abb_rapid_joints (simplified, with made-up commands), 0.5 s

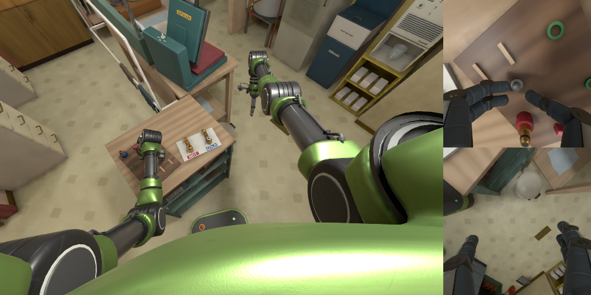R joints 10 57 21 1 -112 2, 689 -327 167, 10 -2 -100, 97 -21 10, 126, tips 0 -75 146, 12 74 147, -12 74 147. L joints -3 9 80 -36 -87 -92, 524 252 40, -1 -7 -100, 11 99 -7, 22, tips 0 20 129, 12 -19 131, -12 -19 130. Torso joints 795. Base. Camera 96 -15 919, 42 -10 -90, -23 -97 0
T_ROB_R: MoveAbsJ [10.2,57.0,21.2,1.3,-112.4,1.8], v10, fine, tool0;
T_ROB_R: g_MoveTo 126.1;
T_ROB_R: Set_thumb [0.0,-74.8,145.6];
T_ROB_R: Set_index [11.5,73.6,146.7];
T_ROB_R: Set_middle [-11.5,73.6,146.7];
T_ROB_L: MoveAbsJ [-2.9,8.7,80.4,-35.8,-87.3,-92.0], v10, fine, tool0;
T_ROB_L: g_MoveTo 22.4;
T_ROB_L: Set_thumb [0.0,20.3,129.4];
T_ROB_L: Set_index [11.5,-19.1,130.5];
T_ROB_L: Set_middle [-11.5,-19.2,130.3];
Set_torso [795.1];
Set_base [0.0,0.0,0.0];

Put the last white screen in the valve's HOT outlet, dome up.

T_ROB_L: MoveAbsJ [-3.0,9.2,76.8,-35.9,-84.9,-90.1], v30, fine, tool0;
T_ROB_L: g_MoveTo 23.0;
T_ROB_L: Set_thumb [0.0,20.5,129.5];
T_ROB_L: Set_index [11.5,-19.6,130.8];
Set_base [0.1,0.0,0.0];
